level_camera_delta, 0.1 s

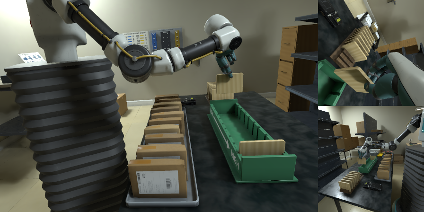R 276 156 822, 43 90 2, 7 -5 100, 3, tips 15 38 124, 24 56 125, 6 56 125, -10 42 57, -22 42 51. Base. Camera 1093, -3 31 95, 100 9 0

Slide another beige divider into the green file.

R491500442499500501497t502514495i499493497m500494497r499501499l500500500
